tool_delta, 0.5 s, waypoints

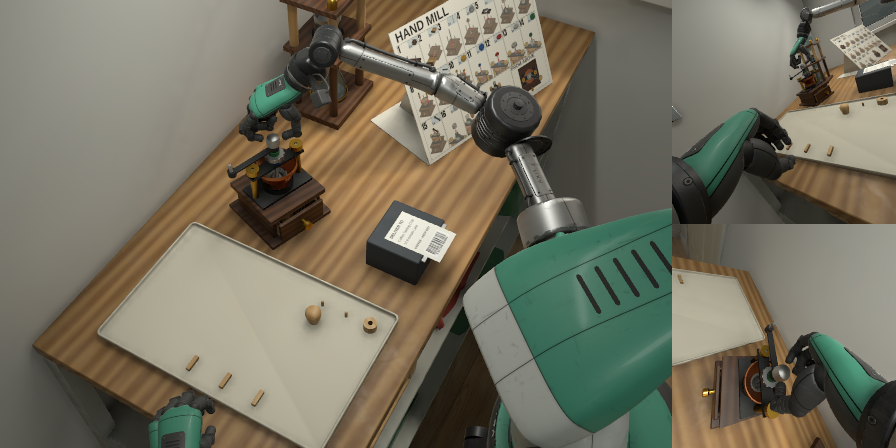R -124 952 968, 0 100 1, -99 0 -12, 19, tips 17 23 107, 17 71 108, 6 44 74, -10 40 66, -22 39 60. L -201 1036 453, 13 83 54, 20 51 -84, 16, tips 15 -32 124, 21 -62 125, 4 -62 125, -13 -63 122, -28 -65 109. Base. Camera 2004, -1 78 63, 100 1 0

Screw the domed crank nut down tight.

R503502501499501427493t501505500i501495500m499500500r499500500l500501499 L500500500500500500501t500500500i500500500m500499500r500499500l500501500 B500500500
